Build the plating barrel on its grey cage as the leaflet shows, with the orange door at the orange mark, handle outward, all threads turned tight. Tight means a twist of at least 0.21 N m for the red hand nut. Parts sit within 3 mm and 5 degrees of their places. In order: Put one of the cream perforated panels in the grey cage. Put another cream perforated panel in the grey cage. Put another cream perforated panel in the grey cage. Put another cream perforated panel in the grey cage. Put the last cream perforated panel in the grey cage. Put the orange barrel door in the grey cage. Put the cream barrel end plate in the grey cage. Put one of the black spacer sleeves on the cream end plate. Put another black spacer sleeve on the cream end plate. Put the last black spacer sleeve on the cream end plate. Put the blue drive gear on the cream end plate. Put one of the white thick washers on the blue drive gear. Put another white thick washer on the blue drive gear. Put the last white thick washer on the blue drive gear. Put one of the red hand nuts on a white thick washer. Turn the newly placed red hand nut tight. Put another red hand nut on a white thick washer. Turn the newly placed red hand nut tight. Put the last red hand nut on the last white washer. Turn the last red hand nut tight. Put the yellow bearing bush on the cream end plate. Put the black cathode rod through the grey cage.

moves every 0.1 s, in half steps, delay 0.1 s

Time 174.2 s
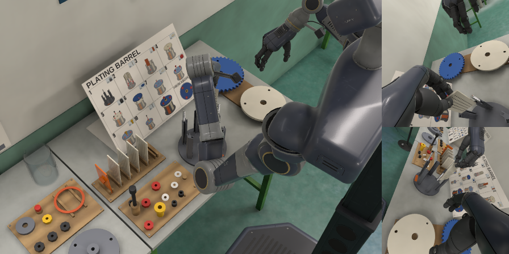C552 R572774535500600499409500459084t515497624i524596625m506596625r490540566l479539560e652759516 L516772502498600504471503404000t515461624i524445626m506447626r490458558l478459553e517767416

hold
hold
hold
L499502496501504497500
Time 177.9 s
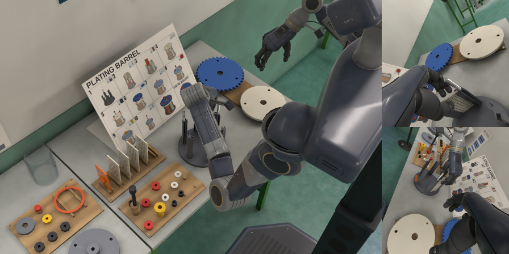C552 R572774535500600499409500459084t515497624i524596625m506596625r490540566l479539560e652759516 L517801502502600504470505405016t515468625i524438626m506438626r490459562l479461556e528775407

L499468498r500500502l500500502e484492503
L499442498500504500500t500503500i500498500m500498500e470486512
L498418494500508500500r500500502
L478418484500512500500r500501501l500500501
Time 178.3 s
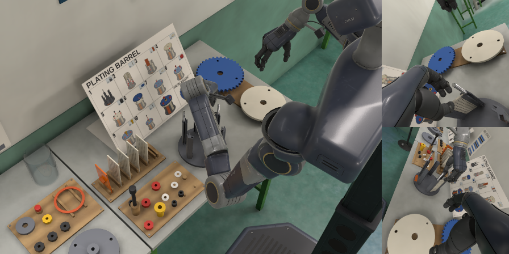C552 R572774535500600499409500459084t515497624i524596625m506596625r490540566l479539560e652759516 L516792502501600504467505406017t515469625i524437626m506437626r490459565l479461559e525773408

L446442470498516501500
L420470457498518501500
L410488450497518499500
L408496446497516499500
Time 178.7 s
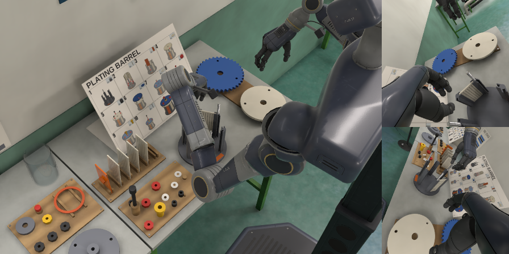C552 R572774535500600499409500459084t515497624i524596625m506596625r490540566l479539560e652759516 L506782497501600504458504409020t515471625i524436626m506436626r490460566l478461560e516768410

L406496447498516501500
L407496449499516503500
L409498448498516501500
L409502448498516501500
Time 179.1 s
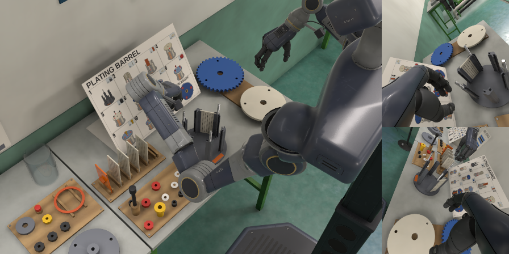C552 R571774535500600499409500459084t515497624i524596625m506596625r490540566l479539560e652759516 L485781486501600502447503415020t515471625i524436626m506436626r490460566l478461560e508763408

L408504451499516503500
L420522457499518503500
L440550465497518503500
L465560478499514503500
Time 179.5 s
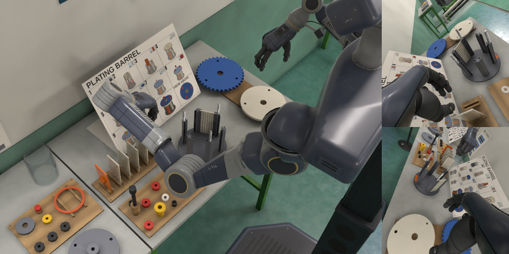C552 R571774534500600499409500459084t515497624i524596625m506596625r490540566l479539560e652759516 L464785474501600501435501424020t515471625i524436626m506436626r490460566l478461560e498755407

L486550490499510503500
L499530496
L501512497
L501502497500500500500
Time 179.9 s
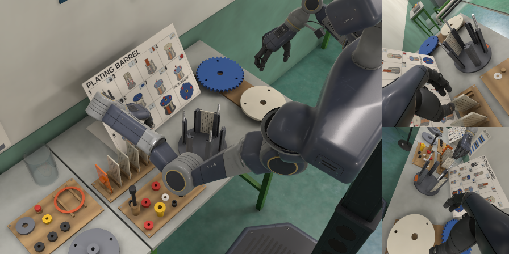C552 R571774534500600499409500459084t515497624i524596625m506596625r490540566l479539560e652759516 L461794472500600500431500428020t515471625i524436626m506436626r490460566l478461560e497753408

hold
hold
L502520499
L502540499t500494500i500506500m500505500
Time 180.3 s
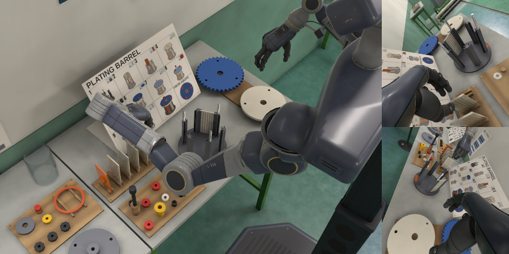C552 R571774534500600499409500459084t515497624i524596625m506596625r490540566l479539560e652759516 L461795472500600500431500428020t515471625i524436626m506436626r490460566l478461560e497753408

L502544499t500493500m500506500
L501534497t500493500i500507500m500506500
L501520497t500494499i500507499m500506499
Lt500494499i500507499m500506499
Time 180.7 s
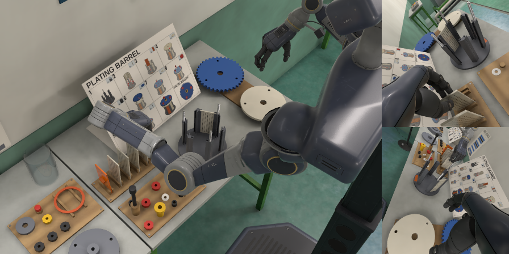C552 R571774535500600499409500459084t515497624i524596625m506596625r490540566l479539560e652759516 L461804472500600500431500428007t515464625i524442626m506442626r490460566l478461560e498755409

Lt500495500i500506500m500506500
Lt500501500i499500500m500505500
L501496497t500496498i499502499m500501499l501500499
L501480497t501492497i499503498m500501498r500500497l501500497
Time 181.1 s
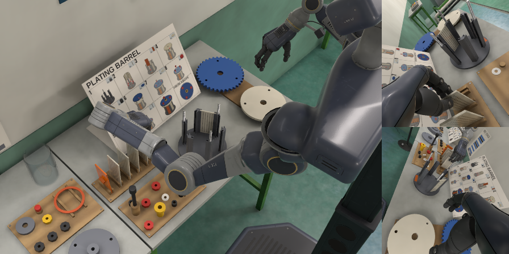C552 R572774534500600499409500459084t515497624i524596625m506596625r490540566l479539560e652759516 L461804473500600500431500428002t515463625i524447626m506447626r490460566l478461560e498755409

L499460498t501491497
L499442498502496499500t501491498i499504499m500503499r500500497l501500497e489490491
L506432498502490499500r500500497l500500497
L520422497502484499500t500493498m500504498
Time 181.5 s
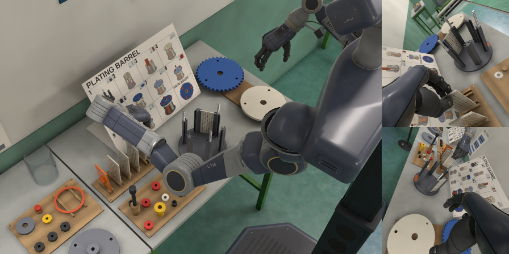C552 R571774535500600499409500459084t515497624i524596625m506596625r490540566l479539560e652759516 L461795473500600500432501426000t515461624i524446626m506446626r491460562l479461556e497754407

L537418498501476497500r500500497l500500498
L565432498501474497500
L588450498503474497500r499499498l500499498
L597460499503474497500
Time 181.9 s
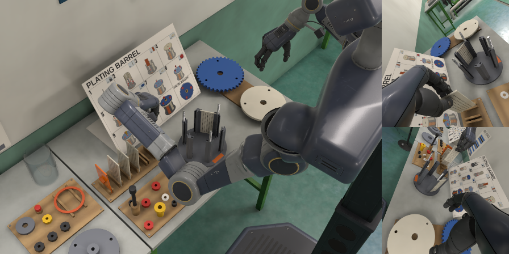C552 R571774534500600499409500459084t515497624i524596625m506596625r490540566l479539560e652759516 L469780473501600502444502417000t515462624i524447626m507446625r491460560l479461554e501759404

L599460499503474497500
L599460499503474497500r500499499l500499499
L599462499503474497500
L592470499503474497500
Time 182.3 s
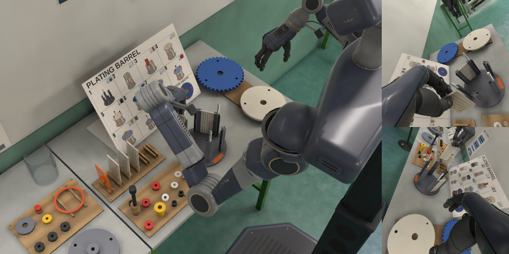C552 R572774534500600499409500459084t515497624i524596625m506596625r490540566l479539560e652759516 L493770473502600505464505407000t515462624i524447626m507446625r490459558l478460552e513768401

L582480498504474499500
L554504499502482499500
L525522498499490498500
L506520498499494498500
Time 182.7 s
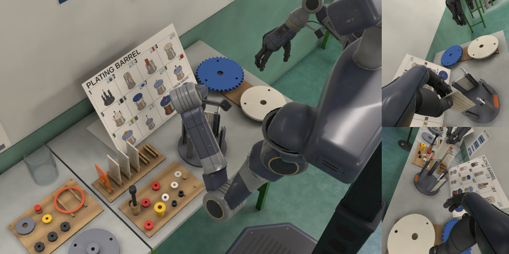C552 R572774535500600499409500459084t515497624i524596625m506596625r490540566l479539560e652759516 L507768473501600507479507403000t515462624i524447626m507446625r490458558l478459552e524774400

hold
hold
hold
L507506496499504496500
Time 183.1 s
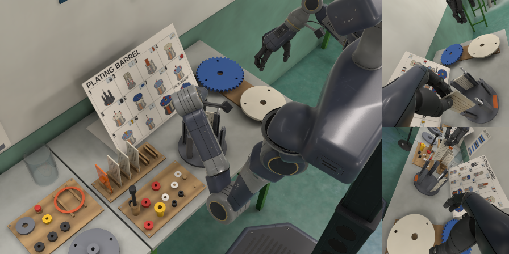C552 R571774535500600499409500459084t515497624i524596625m506596625r490540566l479539560e652759516 L507771473502600507482507402000t515462624i524447626m507446625r490458558l478459552e527775399

L511512494498506494500
L507514496
L503512495
L501510496
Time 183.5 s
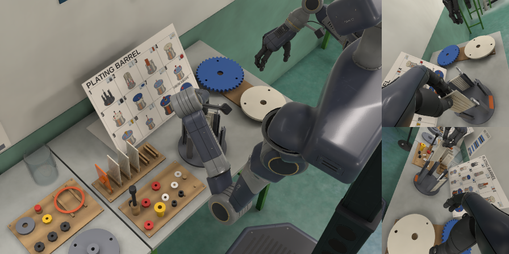C552 R572774535500600499409500459084t515497624i524596625m506596625r490540566l479539560e652759516 L509773473505600506479507402000t515462624i524447626m507446625r490458558l478459552e528776399

L501508497
hold
hold
hold
L499520498
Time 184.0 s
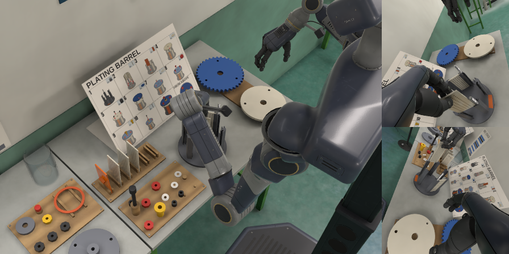C552 R572774535500600499409500459084t515497624i524596625m506596625r490540566l479539560e652759516 L509775473505600506479507402000t515462624i524447626m507446625r490458558l478459552e530776398

L499542498
L501558497
L501566497
L499570498
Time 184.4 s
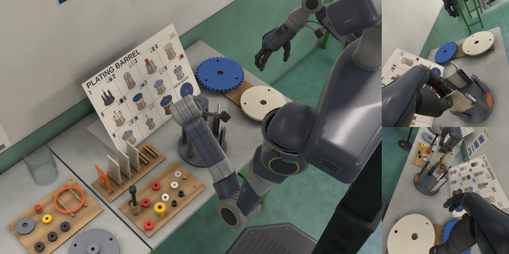C552 R571774535500600499409500459084t515497624i524596625m506596625r490540566l479539560e652759516 L509783473505600506479507402000t515462624i524447626m507446625r490458558l478459552e536778396

L499570498500498500500
L501562497t502492498r500499499
L501552497
L499536498
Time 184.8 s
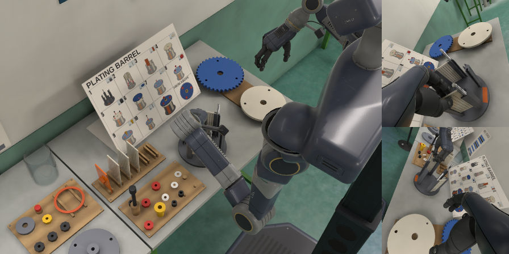C552 R572774535500600499409500459084t515497624i524596625m506596625r490540566l479539560e652759516 L509798473505600506480506402000t515462624i524447626m507446625r490458558l478459552e545779394

L499522498
L501510497
hold
hold
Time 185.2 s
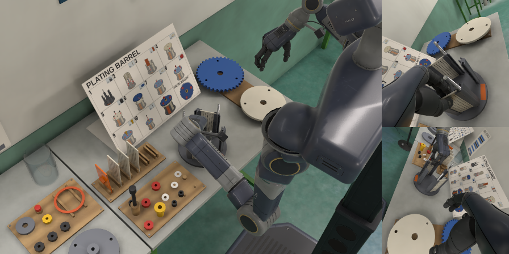C552 R572774535500600499409500459084t515497624i524596625m506596625r490540566l479539560e652759516 L509804473505600506480506402000t515461625i524447626m507446625r490458557l478459552e547780393

Lt500496499i500502499m500502499
Lt500501500i500501500m500501500
Lt500502500i500498500m500498500
Lt500503500i500497500m500497500
Lt500503500i500495500m500496500
Lt500506500i500492500m500494500r500500502l500500502
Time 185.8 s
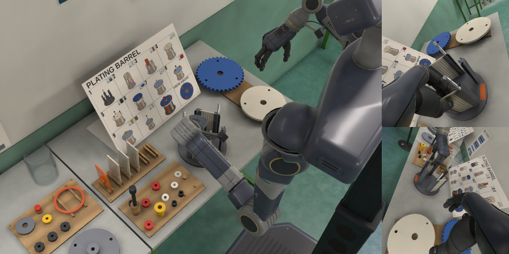C552 R572774535500600499409500459084t515497624i524596625m506596625r490540566l479539560e652759516 L509804473505600506480506402004t515464625i524445626m507444625r490458557l478459552e547780393

Lt500504500r500503503
Li500496500r500502506l501502505
Li500499500r500501505l500501503
Lr500500504l500500503
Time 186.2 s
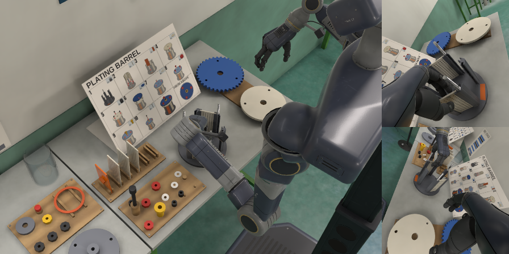C552 R572774535500600499409500459084t515497624i524596625m506596625r490540566l479539560e652759516 L509804473505600506480506402015t515468625i524438626m507439625r490460560l478460554e548780393

L499488498l500500502
L499470498r500500502l501501503
L494452496501504504500t500502500i500498500m500497500r500500502
L485440494501512510500
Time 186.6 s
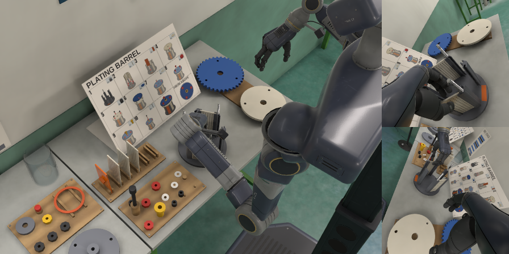C552 R572774535500600499409500459084t515497624i524596625m506596625r490540566l479539560e652759516 L509799473504600506480506402016t515469625i524438626m507438625r490460565l479461559e546780393

L464452493503518516500
L437480487504522518500e442488502
L417500483504524520500
L412506483505524522500
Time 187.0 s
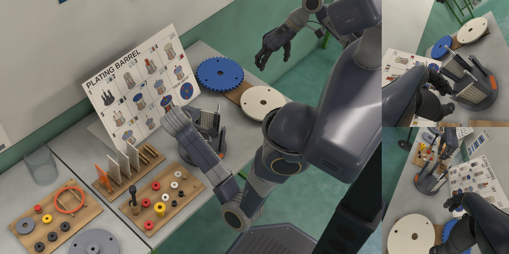C552 R572774535500600499409500459084t515497624i524596625m506596625r490540566l479539560e652759516 L498792471493599508465505406020t515470625i524436626m507435625r490460566l479461560e536778395

L413506485508524523500
L415504484508524523500
L414504482509524522500
L412504483511524520500
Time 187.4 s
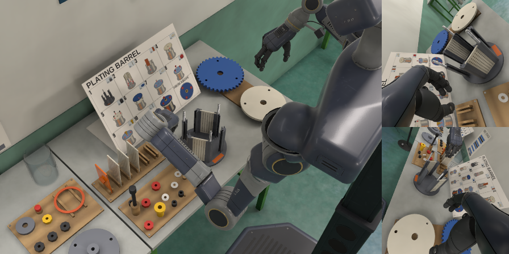C552 R571774535500600499409500459084t515497624i524596625m506596625r490540566l479539560e652759516 L478793469479597516448502415020t515471625i524436626m507435625r490460566l479461560e525775395

L415504484511522520500
L421504484511522520500
L436504485509518516500
L454502490508512510500
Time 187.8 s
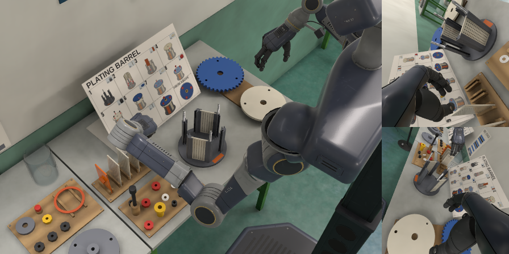C552 R571774534500600499409500459084t515497624i524596625m506596625r490540566l479539560e652759516 L459794466470591528434501425020t515471625i524436626m507435625r490460566l479461560e515770394

L475502494504508507500
L491500497
L499498498
hold
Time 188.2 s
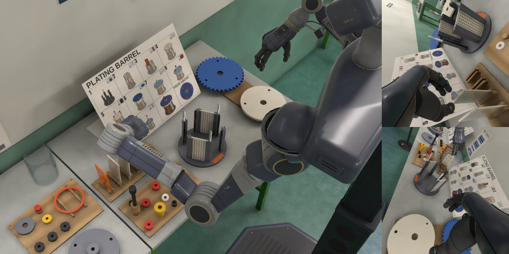C552 R571774534500600499409500459084t515497624i524596625m506596625r490540566l479539560e652759516 L454795465467589532430500428020t515471625i524436626m507435625r490460566l479461560e511768394

hold
L501512497
L501526497
L501534497
L502534499502500499500t500494500i500506500m500504500
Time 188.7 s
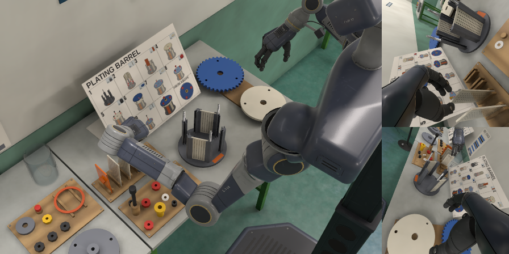C552 R571774534500600499409500459084t515497624i524596625m506596625r490540566l479539560e652759516 L454797465467589531430500428020t515471625i524436626m507435625r490460566l479461560e512768394

L502530499t500493500i500507500m500505500
L501522497t500493500i500507500m500505500
L501510497t500494499i499507499m500505500
Lt500494499i500507499m500505500
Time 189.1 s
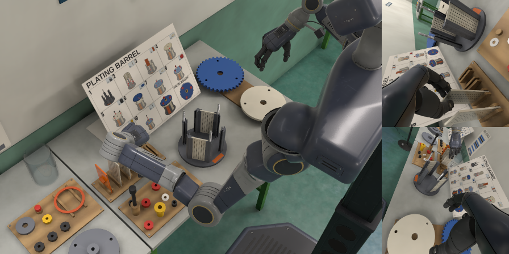C552 R571774534500600499409500459084t515497624i524596625m506596625r490540566l479539560e652759516 L454804465468589532430501428009t515464625i524442626m507440625r490460566l479461560e514769394

Lt500495500i500506500m500505500
Lt500501500i500501500m500505500
L501496497t500498499i499503499m500501499
L501482497t501493498i498505498m499502499r500500499l500499499
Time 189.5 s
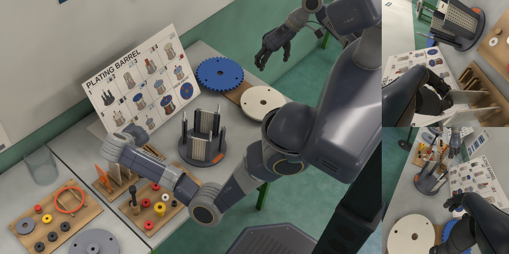C552 R571774534500600499409500459084t515497624i524596625m506596625r490540566l479539560e652759516 L454804465468589532430500428002t515462625i525446627m507445626r490460566l479461560e514769394

L501460497t501488496m499502498r500500497l500500497
L501442497500502500500l501500497
L501430497500506500500t501490497r500500497l501500497
L502414499501510497500i500501499m500503499r500500497l501499497
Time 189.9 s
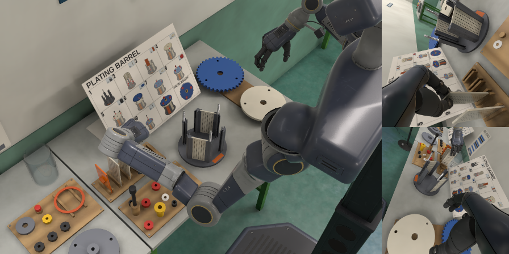C552 R571774534500600499409500459084t515497624i524596625m506596625r490540566l479539560e652759516 L454797465468589532430500429000t514462625i523449626m506446625r490460564l479461557e512768394

L509404503501514497500
L535412510501516497500r500500497l500500498
L561428518501518497500e489490504
L582454525503516497500r500499498l500499498
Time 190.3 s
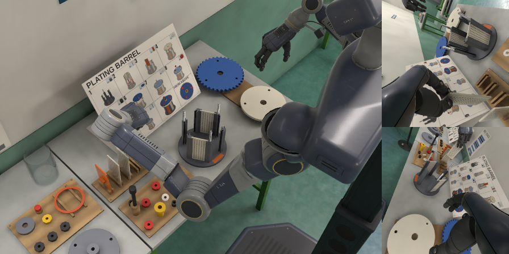C552 R571774534500600499409500459084t515497624i524596625m506596625r490540566l479539560e652759516 L457778466472589536424502436000t514463625i523449626m506446625r490460560l479460554e506763395

L596476529503516497500
L601486532501516497500
L599486532501516497500t503490497i500500499r499499499
L599488530503514497500
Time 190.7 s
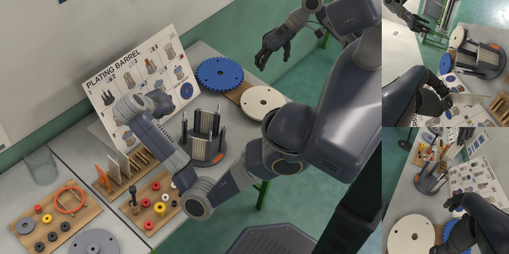C552 R572774534500600499409500459084t515497624i524596625m506596625r490540566l479539560e652759516 L477771473478589540416504445000t514463625i523449626m506446625r491459559l479459552e509766397

L599488530503514497500
L601486530501516497500
L601486530501516497500
L599488530501514497500
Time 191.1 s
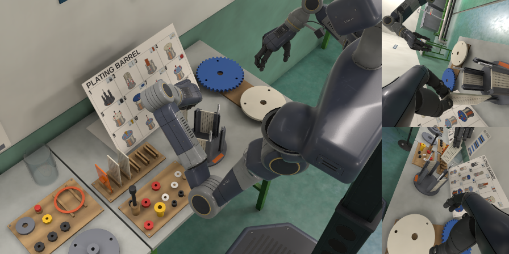C552 R571774534500600499409500459084t515497624i524596625m506596625r490540566l479539560e652759516 L499768480484589543411506455000t514463625i524449626m506446625r490459558l479459552e515769400

L597490531503514497500
L592496529503516495500
L582504525501514496500
L551518515501510497500
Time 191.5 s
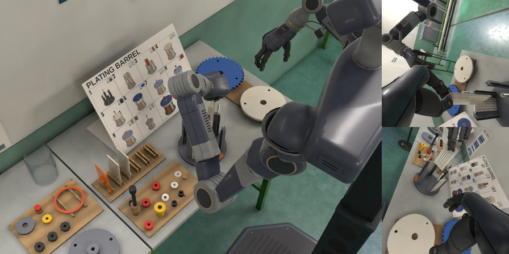C552 R572774535500600499409500459084t515497624i524596625m506596625r490540566l479539560e652759516 L521766488491589545406508466000t514463625i524449626m506446625r490459558l479459552e518771405

L520530504502508499500
L506522498
hold
hold
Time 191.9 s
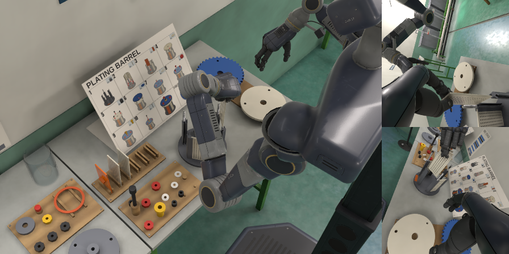C552 R572774535500600499409500459084t515497624i524596625m506596625r490540566l479539560e652759516 L528771490495589546405509471000t514463625i524449626m506446625r490459558l479459552e521772405

hold
L499500498502494499500
L500502500502488499500
L501504502502486499500i500499500m500504498r500499499
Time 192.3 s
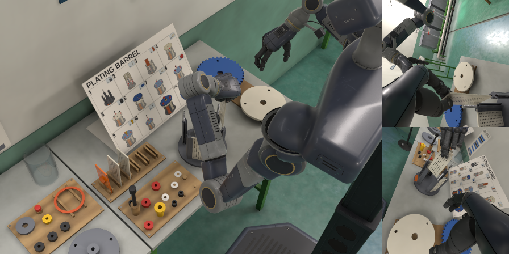C552 R572774535500600499409500459084t515497624i524596625m506596625r490540566l479539560e652759516 L528771490494588547405510470000t514463625i524449626m506446625r490459558l479459552e522773404

L503506501502488499500
L501506502502490499500
L500506500500492500500
L501506497500494500500
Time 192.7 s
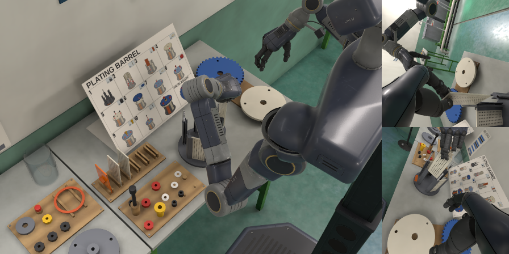C552 R572774535500600499409500459084t515497624i524596625m506596625r490540566l479539560e652759516 L528772491490588547408510461000t514463625i523449626m507446625r490458557l479459552e525774403

L501508497
L501508497
L501508497
hold
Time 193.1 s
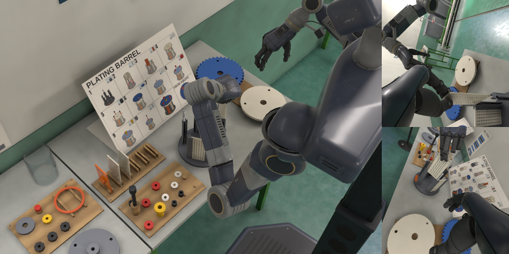C552 R572774535500600499409500459084t515497624i524596625m506596625r490540566l479539560e652759516 L527774491489588547410511459000t514462625i523449626m507446625r490458557l479459552e527775402

L501506496
hold
hold
L501494496
L501484496t505490497i500500499
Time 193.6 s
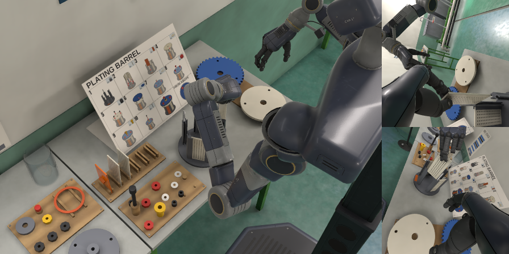C552 R572774535500600499409500459084t515497624i524596625m506596625r490540566l479539560e652759516 L528774491489588547409510459000t513462625i523449626m507446625r490458557l479459552e527775402

L501486497
hold
hold
L501500497499504503500
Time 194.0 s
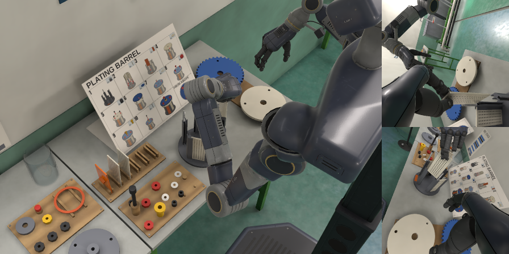C552 R571774535500600499409500459084t515497624i524596625m506596625r490540566l479539560e652759516 L528772491489588546409510459000t515462625i523449626m507446625r490458557l479459552e526774403

L501502497497506505500
L499504498499506504500
L499506496499504503500
L501506496
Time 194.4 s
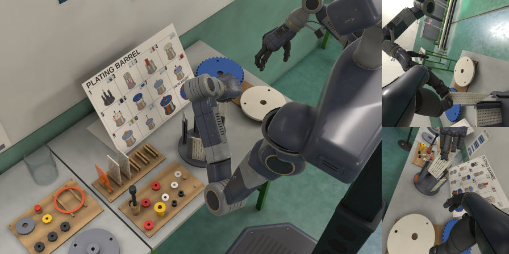C552 R572774535500600499409500459084t515497624i524596625m506596625r490540566l479539560e652759516 L528773491488588546408508462000t515462625i523449626m507446625r490458557l479459552e525774403

L501506496
L501506497
L501506497
L501504497
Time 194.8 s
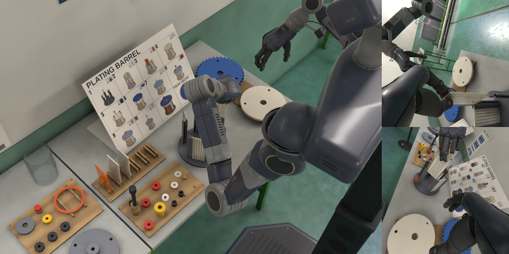C552 R572774535500600499409500459084t515497624i524596625m506596625r490540566l479539560e652759516 L528774491488588545408507462000t515462625i523449626m507446625r490458557l479459552e525774403

hold
hold
L501520496
L501542496500502500500
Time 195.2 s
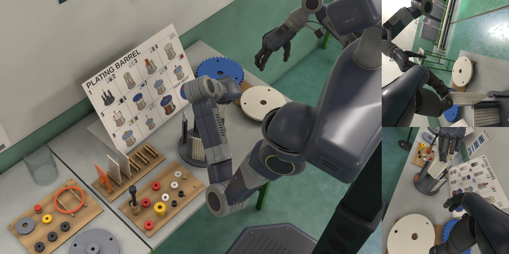C552 R572774535500600499409500459084t515497624i524596625m506596625r490540566l479539560e652759516 L528775491488588545408507462000t515462625i523449626m507446625r490458557l479459552e526774403

L501558497
L499566498
L499570498
L501570497
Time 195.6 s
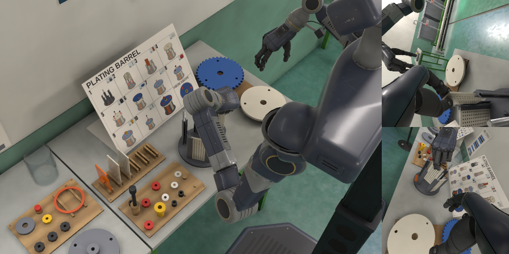C552 R572774535500600499409500459084t515497624i524596625m506596625r490540566l479539560e652759516 L528789491489588545407507463000t515462625i523449626m507446625r490458557l479459552e532777399

L501562496
L501552496
L501536497
L499522498
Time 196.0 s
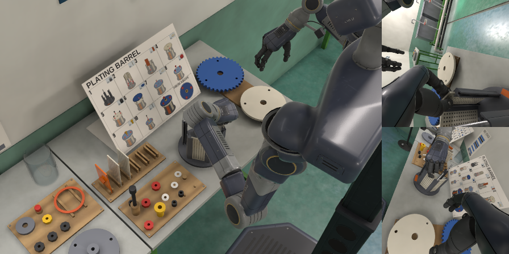C552 R572774535500600499409500459084t515497624i524596625m506596625r490540566l479539560e652759516 L528802491489589545407507463000t515462625i523449626m507446625r490458557l479459552e539778396

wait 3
L501500497t503493498i501499500m499503499
Lt501498499i500501500m500501499
Lt500501500i500499500m500499500
Lt500502500i500497501m500498500
